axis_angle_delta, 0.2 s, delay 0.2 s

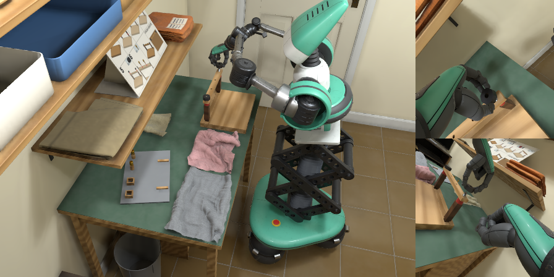R 477 -418 163, 31 41 -86, 53 68 51, 0, tips 35 65 102, 20 42 64, 5 40 64, -10 38 59, -22 37 55. L 503 -247 202, 1 1 -100, -98 20 -1, 29, tips 16 -24 124, 24 -68 125, 6 -68 125, -10 -43 56, -22 -42 51. Base. Camera 133 1469 1286, 18 -72 -67, -97 -25 0

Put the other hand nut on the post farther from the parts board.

right position: 0.0 0.0 0.0; thumb: 0.0 0.0 0.1; index: 0.0 0.0 0.0; middle: 0.0 0.0 0.0; ring: 0.0 -0.1 0.0; little: 0.0 0.0 0.0
left position: 0.0 0.1 -0.7; rotation: 0.99 0.12 0.00 0.5; gripper: 1.4; thumb: 0.1 -1.0 -0.2; index: -0.1 0.6 -0.1; middle: 0.0 0.5 -0.2; ring: 0.0 0.0 0.0; little: 0.0 0.0 0.0
base: 0.0 0.0 0.0
